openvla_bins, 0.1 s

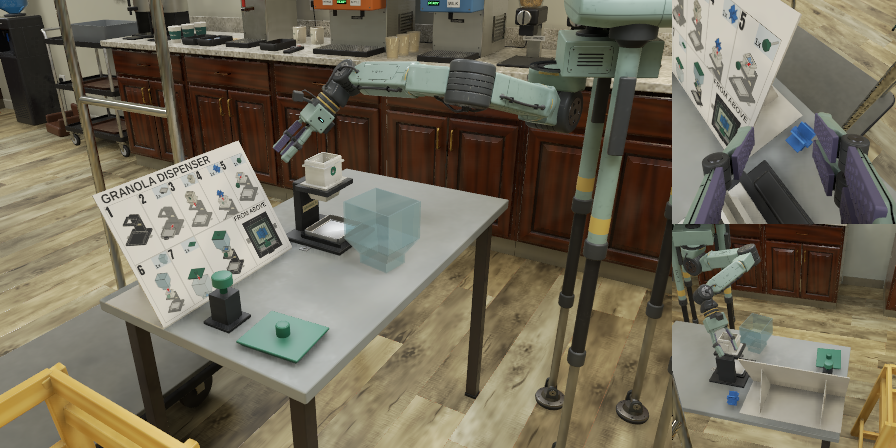R -128 -185 1511, -66 74 13, -26 -40 88, 54. Base. Camera 686, -4 -91 -42

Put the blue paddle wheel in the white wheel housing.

122 133 133 127 115 121 114 128 128 128
